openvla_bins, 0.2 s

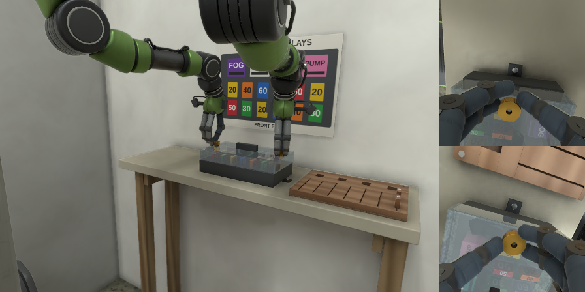R 172 10 799, -2 99 15, -19 14 -97, 14, tips 0 -16 144, 12 15 146, -12 16 146. L -22 -20 922, -8 98 17, 53 -11 84, 9, tips 0 14 144, 12 -6 143, -12 -18 147. Base. Camera 1118, 1 -98 -22

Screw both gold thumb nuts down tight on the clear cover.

128 127 128 128 128 128 31 128 121 130 128 135 130 128 135 130 128 127 128 128 128 128 40 128 138 130 128 117 130 128 117 130 128 128 128
